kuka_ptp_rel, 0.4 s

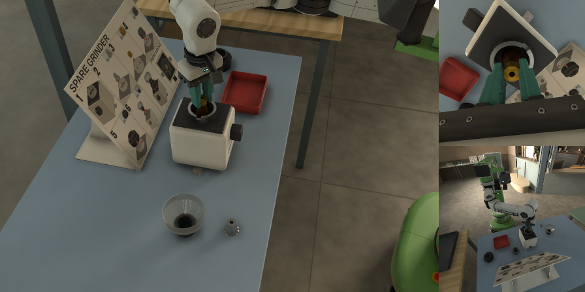R joints -8 95 -85 49 -89 97 -97, 847 375 204, 0 0 -100, 44 90 0, 24. Torso joints 311. Camera 424 1096 981, 30 -58 -75, -89 -46 0

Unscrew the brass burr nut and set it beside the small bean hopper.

PTP_REL {A1 0.06, A2 0.18, A3 0.16, A4 0.11, A5 -0.11, A6 0.05, A7 -44.08}
GRIP(12.9)
